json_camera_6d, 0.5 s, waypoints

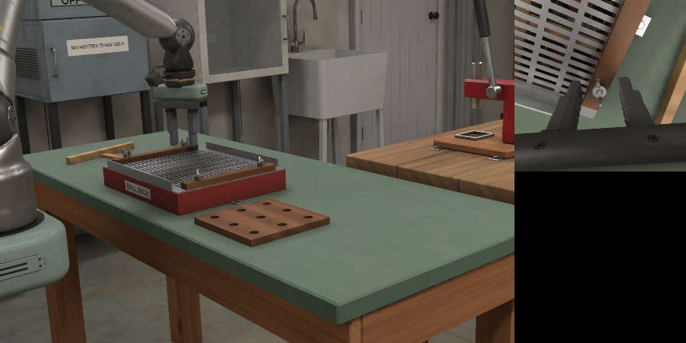R -161 -68 1569, 4 97 24, -90 -7 44, 38. Base. Camera 369, -5 -97 -24
{"arm": {"position": [-0.161, -0.068, 1.569], "rotation": [-0.440, 0.229, -0.868, -0.897, -0.067, 0.437], "gripper": 0.038}, "base": [0.000, 0.000, 0.000]}

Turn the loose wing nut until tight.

{"arm": {"position": [-0.160, -0.067, 1.569], "rotation": [0.617, 0.157, -0.771, -0.785, 0.181, -0.592], "gripper": 0.038}, "base": [0.000, 0.000, 0.000]}
